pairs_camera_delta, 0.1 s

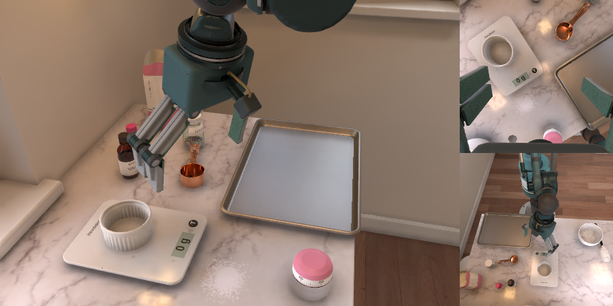R -58 8 698, -16 70 70, 76 -37 54, 164. Camera 565, -1 -83 -55

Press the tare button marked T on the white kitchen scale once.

done
